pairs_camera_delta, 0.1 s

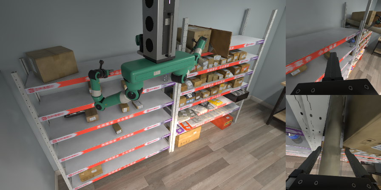R 532 -445 1715, -12 28 95, 86 -45 24, 80. L -252 -199 1294, 32 -26 91, 95 6 -31, 0. Base. Camera 2165, -3 -85 -52

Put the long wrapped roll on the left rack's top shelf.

R: position x=+2 y=-1 z=+5 rotation rx=+0.2 ry=+0.9 rz=-0.3 grip=-1 | L: position x=+0 y=+0 z=+0 | base forward=+0 left=+0 turn_left=+0.0
